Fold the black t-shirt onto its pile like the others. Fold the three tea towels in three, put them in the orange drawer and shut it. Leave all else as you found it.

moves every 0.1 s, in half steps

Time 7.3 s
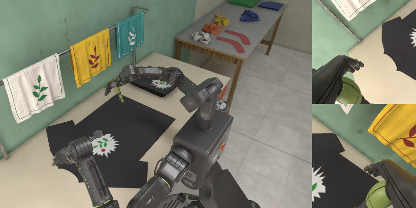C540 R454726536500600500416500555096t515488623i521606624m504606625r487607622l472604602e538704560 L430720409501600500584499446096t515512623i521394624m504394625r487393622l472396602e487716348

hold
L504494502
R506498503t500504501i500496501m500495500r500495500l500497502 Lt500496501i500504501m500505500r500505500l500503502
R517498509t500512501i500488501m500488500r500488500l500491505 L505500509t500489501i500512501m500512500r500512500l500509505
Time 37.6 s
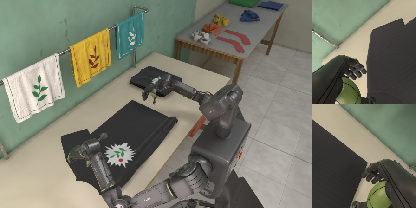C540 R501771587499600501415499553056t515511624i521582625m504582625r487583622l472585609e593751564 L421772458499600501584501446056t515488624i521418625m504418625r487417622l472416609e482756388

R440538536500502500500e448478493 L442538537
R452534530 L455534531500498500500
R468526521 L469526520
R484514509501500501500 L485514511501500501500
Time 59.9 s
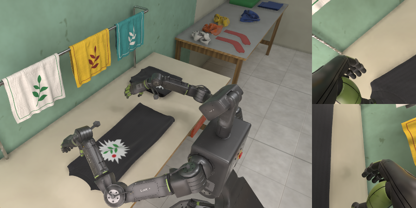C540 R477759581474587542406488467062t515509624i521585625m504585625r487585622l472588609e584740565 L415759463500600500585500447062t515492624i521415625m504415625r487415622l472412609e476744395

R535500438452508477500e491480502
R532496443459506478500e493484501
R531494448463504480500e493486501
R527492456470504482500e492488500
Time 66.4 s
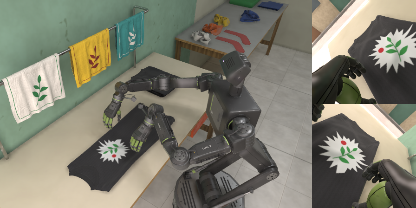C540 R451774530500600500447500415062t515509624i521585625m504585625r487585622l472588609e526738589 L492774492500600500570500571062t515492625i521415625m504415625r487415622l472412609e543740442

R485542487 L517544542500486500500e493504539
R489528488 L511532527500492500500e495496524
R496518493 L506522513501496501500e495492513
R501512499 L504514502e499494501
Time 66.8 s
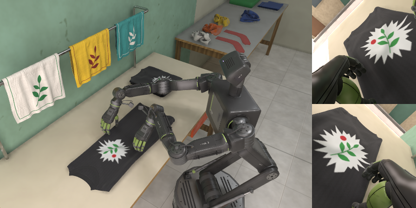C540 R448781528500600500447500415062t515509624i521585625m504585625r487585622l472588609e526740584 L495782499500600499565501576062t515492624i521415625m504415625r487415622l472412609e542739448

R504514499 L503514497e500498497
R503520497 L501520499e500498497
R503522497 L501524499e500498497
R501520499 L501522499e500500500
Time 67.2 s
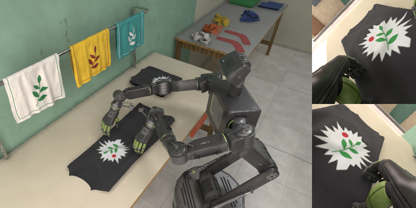C540 R448786528500600500447500415062t515509624i521585625m504585625r487585622l472588609e526742583 L495787499499600500565501576062t515492624i521415625m504415625r487415622l472412609e542739448

R503516500 L503516497e499494499
R504510499 L503512497e497490500
R504506499 Le499496501
L501502499
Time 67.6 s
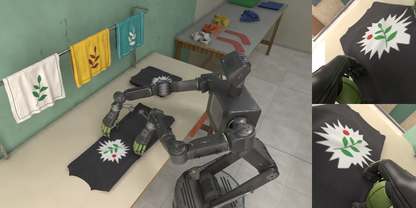C540 R448788528500600500447499415062t515509624i521585625m504585625r487585622l472588609e526743583 L495789499499600500565501576062t515492624i521415625m504415625r487415622l472412609e542737448

Rt500499500i501501500r501501500
hold
Rt500505501i500496501m500497501r500497500l500496500 Lt500495500i500504500m500503500r500504500l500503500
Rt500506500i500495500m500495500r500495500l500494500 L501504499t500493500i500505500m500505500r500505500l500505500
R503506500 L501506499i500505500r500505500
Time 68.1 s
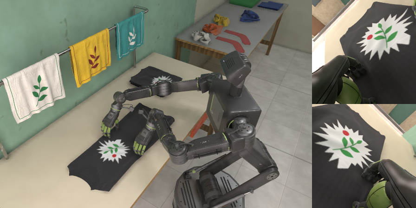C540 R448788528499600500447499415056t515511624i521582626m504582625r488582622l472583609e526743583 L495789499499600500564501576057t515489624i521417625m504418625r487418622l472416609e542737448

Ri500496500m500495500r500495500l500495500 Li500505500m500505500r500505500l500504500
Rt500504500i500495500m500496501r500495500l500495500 Li500505500m500505500r500505500l500504500
Rt500504500i500495500m500496500r500495500l500495500 Lt500496500i500505500r500505500l500504500
Rt500505500i500495500m500495500r500495500l500495500 Lt500495500i500505500m500504500r500505500l500504500
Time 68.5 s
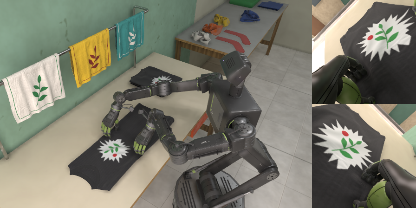C540 R448788528499600499447499415050t515514624i521578625m504578625r488577622l472577609e526743583 L494789499499600500564501576051t515488624i521421625m504422625r487424622l472421609e542737448

Rt500505500i500495500m500495500r500495500l500495500 Li500505500m500505500r500505500l500504500
Ri500495500r500495500l500495500 Lt500495500i500505500r500505500l500504500
Rt500505500i500495500m500496500r500495500l500495500 Lt500495500i500505500m500504500r500505500l500504500
Rt500499500i500495500m500496500r500495500l500495500 Lt500495500i500505500m500504500r500505500l500504500
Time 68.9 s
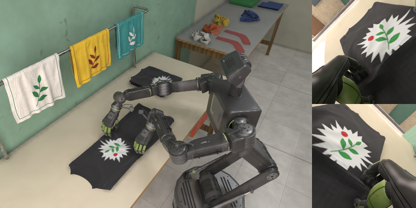C540 R448788528500600500447499415042t515517624i521573626m504574625r488571622l472571609e526743583 L494789499499600500565501576044t514485625i521426625m504426625r487430622l472426609e542737448

Rt500499500i500494500m500496500r500495500l500495500 L504506499t500494500i500505500m500504501r500505500l500504500
Ri500494500m500496501r500495500l500495500 Lt501494500i500505500m500504501r500505500l500505500
Ri500494500m500496501r500495500l500495500 Lt501494500i500506500m500505500r500505500l500505500
Ri500494500m500496500r500495500l500495500 Lt500494500i500506500m500506500r500505500l500505500
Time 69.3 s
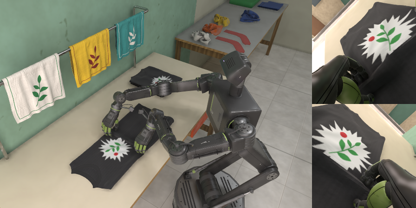C540 R448788528499600499447499415038t515515624i521568626m504569625r488565622l472564609e526743582 L495789499499600500565501576035t515481625i521431626m504431625r487437622l472432609e542737448

Ri500494500m500495500r500495500l500495500 L503506500500500497500t500493500i500506500m500505500r500505500l500506500
Ri500493500m500495500r500495500l500495500 Lt500493500i500506500m500505500r500505500l500506500
Ri500493499m500495500r500494500l501495500 Lt500492500i500507500m500505500r500505500l501506500
Ri500492499m500495500r500494500l501495500 Lt500492500i500507500m500505500r500505500l501506500
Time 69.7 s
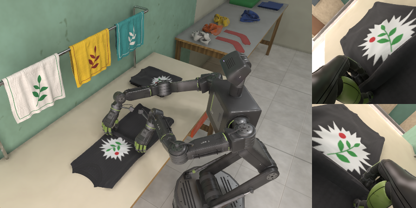C540 R448788528499600499447499415032t515515624i521561626m504563625r488559622l472558609e526743582 L495789499500600500564500577024t514476625i521437626m504437625r487443622l472439610e542737448

Ri500493499m500495500r500494500l500495500 Lt501491499i500508499m500505500r500505500l500506500
Rm500496500r500494500l500495500 L504508499t501491499i500508499m500505500r500505500l500506500
Ri500495500m500496500r500494500l500495500 Lt501491499i500508499m500505500r500506500l500506500
Ri500495500m500496500r500494500l500495500 Li500507500m500505500r500506500l500506500
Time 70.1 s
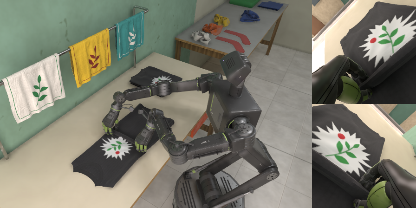C540 R448788528500600500447499415026t515515624i521556626m504557625r488551622l472552609e526743582 L495789499500600500564500576011t515470625i522444626m504443626r487449622l472447610e542737448

Ri500494500m500496500r500495499l500496500 Lt500498499i499507499m500506499r500505500l500505500
Ri500493499m500496500 Li499508498m500506499
Ri500493498m500495500 Li500508498m500506500
Rr500499500 Li500502499m500505500
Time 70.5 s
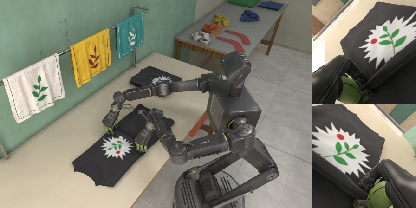C540 R448788528500600500447500415020t515515624i521548625m504552625r488548621l472549609e526743582 L494789499500600500564500577008t515471625i522449626m504448626r487452622l472451610e542737448

Rm500496500 Lm500506500
Rm500496501 Lt501486497i499507497m500503498
Rm500496500 Lt503471490i498514494m501507496
Rt501520498i499497499m500499499 Lt505458482i498520490m501510494
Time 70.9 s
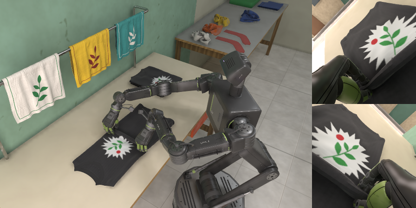C540 R448788528500600500447500415017t515515624i521547624m504548625r488547622l472549609e526743582 L495789499500600500564500576005t514471625i519452625m504450625r487453622l472451610e542737448

Rt502535492i498489495m501496496 Lt505458481i498520490
Rt504546484i498482491m501492495
Rt504538484i499481490m501490496 Lt505459481i498522489m503512495
R503502500 L501504499m504512494
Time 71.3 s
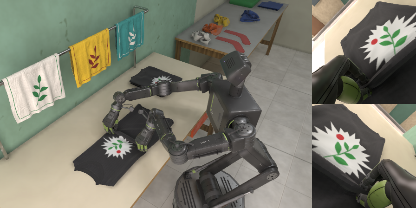C540 R448788528500600500447500415003t515529624i520546624m503546624r487548622l472549609e526743583 L495789499500600500565500576004t515469625i521451625m502450626r487452622l472451610e542737448

R503498500t504537484m501490496 L501500499t505458480e499492499
R501496501t504538483 L504498499m504513493e496484501
R503492500t504539483 L504494499e496482501
R503488500 L503490497e497486500
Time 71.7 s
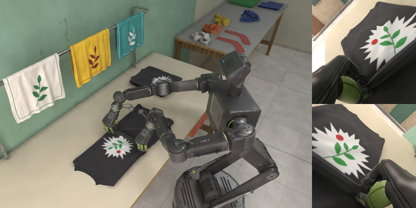C540 R448787528500600500447500415003t516529624i521546624m504547625r487548622l472549609e526743583 L495788499500600500564500576003t515469625i522451625m502451626r487452622l472451610e541734448

R503488500 L501488499
R503480500m501490494 L503482497e497486500
R503472500499500501500 L504472499499500501500e496470498
R503458500497500503500 L503458500497500503500e493448504
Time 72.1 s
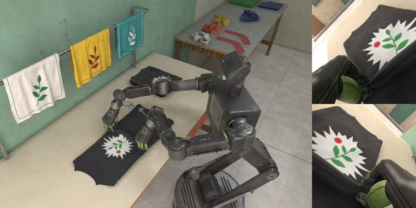C540 R448783528500600499447499415002t515529624i521547624m503546625r487548622l472549609e526741584 L495784499500600499564501576003t515469625i522450625m502451626r487452622l472451610e540730448

R503444500497500503500t504539482 L504444502497500503500e493430507
R503434500497500503500e496484501 L504438499497500503500e496426504
R501432499496500501500e496476504 L504434499496500504500e497432506
R501436499494500503500e495470507 L504434499496500504500e505434509
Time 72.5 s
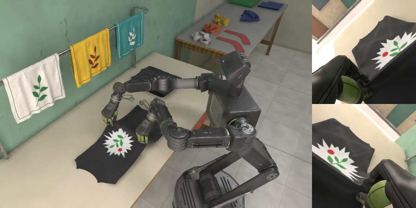C540 R448769528498600496447495415002t515529624i521547624m503546625r487548622l472549609e525737586 L495771499497600496564505576003t515469625i522450625m502451626r487452622l472451610e540715449

R500434500496500504500 L503434500497500503500e505436509
R503434500496500504500 L503434500497500503500e508436509
R503434500494500503500 L504436499496500504500e511438509
R503434500494500503500 L504436499496500504500e514438512
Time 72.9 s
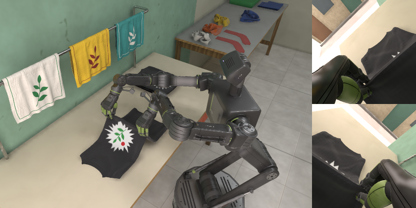C540 R448755529495600492447491416002t515530624i521547625m503546625r487548622l472549609e525731588 L495757499494600493564509576003t515468625i522450626m502450626r487452622l472451610e541700450

R503436500497500503500 L504436499496500504500e515446511
R501434499496500504500 L503434497496500504500e516446512
R501434499494500503500 L504434499496500504500e521444514
R503434500494500503500 L504434499494500505500e518454514
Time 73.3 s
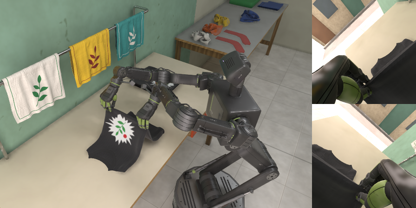C540 R448741529493599488447486416002t515530624i521547625m503547625r487548622l472549609e524725588 L495743499491599490564514576003t515468625i522450626m502450626r487452622l472451610e545688453

R503434500496500504500 L504436499494500505500e518460514
R503434500494500505500 L504434499494500505500e525450515
R504436499494500505500 L504436499494500505500e525454515
R503434500493500504500 L503434500494500505500e521464514
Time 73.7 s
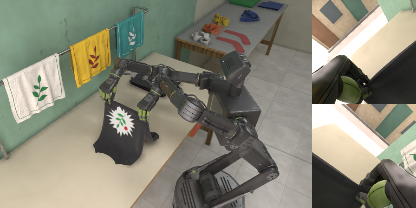C540 R448727529490598484448481417002t516530624i521547625m503547625r487548622l472549609e524719588 L495729499487598485563520575003t515468625i522450626m502450626r487452622l472451610e550677456

R501436499493500504500 L504436499494500505500e522464515
R501436499494500505500 L504436499494500505500e523466514
R503434500494500505500 L503434497494500505500e516476512
R503434500493500504500 L504434499494500505500e507492507
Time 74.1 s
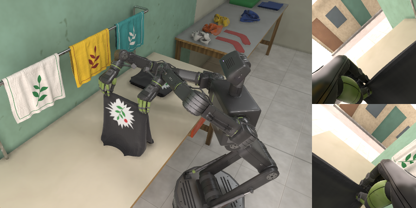C540 R448714529486597478449474418002t515530624i521548625m503547625r487548622l472549609e524712586 L495715499483597481562525574003t515468625i522450626m502450626r487452622l472451610e555670459

R503436500493500504500 L504436499493500507500e505494509
R504434499494500505500 L504436499493500507500e512484513
R503434500493502507500 L504436499493500507500
R503442500493502504500 L504444499494500505500
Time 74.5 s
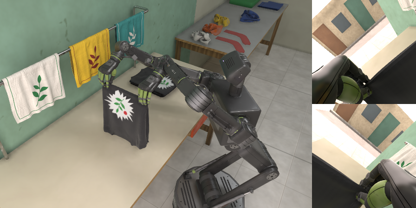C540 R448700529483595473449468420002t515530624i521548625m502547625r487548622l472549609e524704584 L495701499479595475561532572003t515468625i522449626m501450626r487452622l472451610e558667461

R504456499494500503500 L504456499496500504500
R503474497 L503474497497500503500i496524488
hold
L503496497
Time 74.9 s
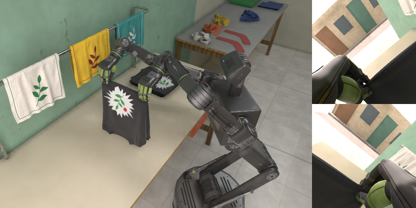C540 R448695529482594471450466420002t515530624i521548625m502547625r487548622l472549609e525701582 L495697499478594474561534572003t515468625i522450626m501450626r487452622l472451610e559665463

hold
hold
R504496499
hold
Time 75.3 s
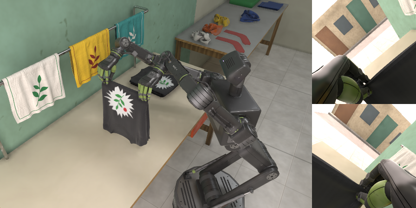C540 R448695529482594471450466420002t515530624i521548625m502547625r487548622l472549609e525701582 L495696499478594474561534572003t515468625i522450626m501450626r487452622l472451610e559665463

hold
hold
hold
hold
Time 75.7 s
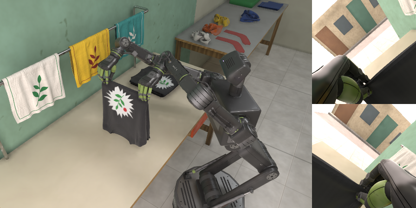C540 R448695529482594471450466420002t515530624i521548625m502547625r487548622l472549609e525701582 L495696499478594474561534572003t515468625i522450626m501450626r487452622l472451610e559665463

hold
hold
hold
hold
hold
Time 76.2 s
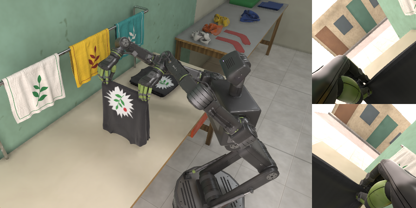C540 R448695529482594471450466420002t515530624i521548625m502547625r487548622l472549609e525701582 L495697499478594474560534572003t515468625i522450626m501450626r487452622l472451610e559665462

hold
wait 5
R504498499499504501500 L500498492499504501500
R509498498497508503500 L499498484497510503500
R513498499496514504500 L498498477496514504500e514486471
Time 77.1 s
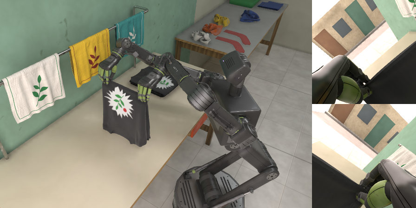C540 R448695529480593471447464423002t515530624i521548625m502547625r487548622l472549609e525703584 L495697497476593473564536568003t515468625i522450626m501450626r487452622l472451610e559665460

R514494498494518505500 L496496471495516507500e523478466
R517496498494518505500 L496494469495518507500e520486460
R517496498494518505500 L493494469496518504500e512496457
R516496496494518505500 L493496469494518505500
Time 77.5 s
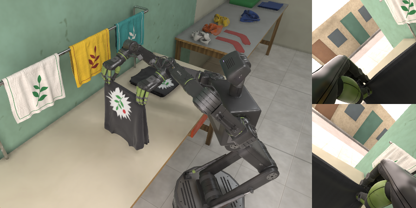C540 R451695529472591470438458433002t515530624i521548625m502547625r487548622l472549609e526709592 L492696491468591474571541558003t516468625i522450626m501450626r487452622l472451610e564662452

R516496496494518505500 L491496470495518507500
R517498495496518504500 L491496470495520507500
R519496497497518506500 L491496470495520507500
R519494494495518507500 L491496470495518507500
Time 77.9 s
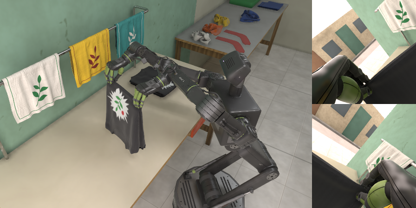C540 R454695528464589471431454444002t515530624i521548625m502547625r487548622l472549609e527712598 L489696485460588476576547545003t516467625i522450626m501450626r487452622l472451610e566662441

R519496494495518507500 L490496471498518507500
R519496494495518507500 L489498473498518507500t504459480e504520451
R519496494495520507500 L489498473497518508500
R519496494497520506500 L489496473497518508500
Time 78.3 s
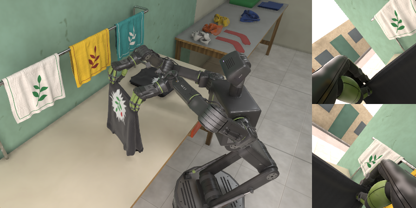C540 R457694527455585474427448456002t515531624i521548625m502548625r487548622l472549609e528713601 L486695479452586480579552533003t516467625i522449626m501450626r487452622l472451610e567666431

R520496492497518506500 L490496471498518507500
R520494492497518506500 L489496473498518507500
R520496492497518506500e500496500 L488496475497518508500
R520496490497518508500e499492496 L488496475497518508500
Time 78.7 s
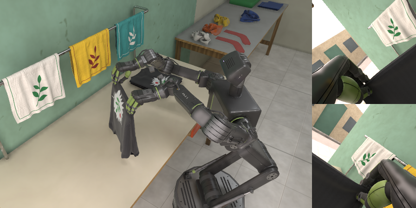C540 R461694526448583478424444468002t515531624i521548625m502548626r487548622l472549609e528713601 L482695474445582485580557521003t517467625i522449626m501450627r487452622l472451610e570670421

R520496490498520507500 L487496477500520508500
R520496490498518507500 L486496475500520508500
R522494488498518507500 L486494475500518508500
R522498488498518507500 L487496477500518508500
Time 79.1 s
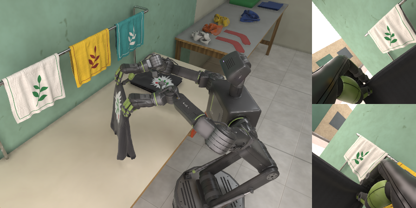C540 R465693523441579484423439480002t514531624i521548625m502548626r487548622l472549609e527712599 L478695469439579493579561509003t517467625i522449626m501450627r487452622l472451610e573675413

R520496490500518508500 L487496480500518508500
R516496491500516506500 L491496484498514507500
R512496492500510503500 L493496490500510506500
R509498498500506503500 L497496494500506503500
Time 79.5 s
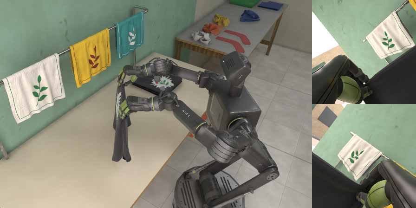C540 R467693521437577490424436488002t514531624i521548625m502548626r487548622l472549609e526711595 L476694466436576499576564501002t517467625i522449626m501450627r487452622l472451610e575680407

hold
hold
hold
hold
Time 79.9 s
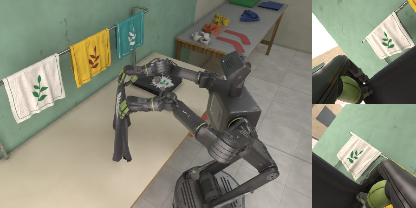C540 R467693522436576491424436489002t514531624i521548625m502548626r487548622l472549609e526711595 L476694466436577499576564501002t517467625i522449626m501450627r487452622l472451610e575680407

B499496494
B497489484
B495479472
B493470460
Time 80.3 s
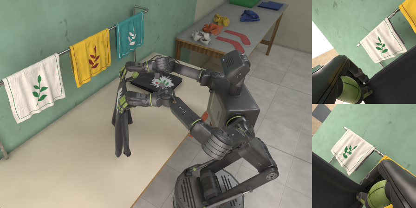C540 R468693536436577495424436493002t514531624i521548625m502548626r487548622l472549609e530711604 L474694480436576503576564496002t517467625i522449626m501450627r487452622l472451610e571680414

B491463450
B490457442
B488452434
B486448428
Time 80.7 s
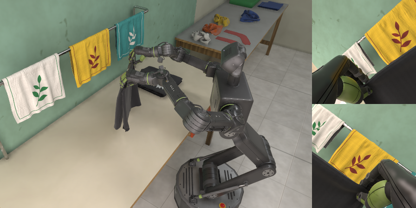C540 R477693585436577507424436508002t514531624i521548625m502548626r487548622l472549609e549711637 L472694529438577515574564482002t518466625i522449626m501450626r487453622l472451610e556680443

B485447426
B485446425
B485446425
B485447427
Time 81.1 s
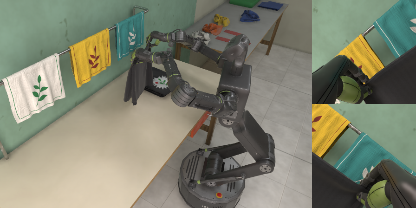C540 R501693641439576521428436525002t514531624i521548625m502548626r487548622l472549609e582711674 L483694588442577529568564465002t518466625i522449626m501450626r487453622l472451610e544680484

Rt506537483 B487451432
B489456439
B490461446
B492467455
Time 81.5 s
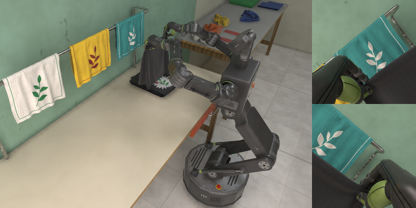C540 R528693680444577532433436538002t514531624i521548625m502548626r487548622l472549609e616711699 L501694631449577539561564453002t518466625i522449626m501450626r487453622l472451610e542680519

B494475466
B496484478
B498493490
hold
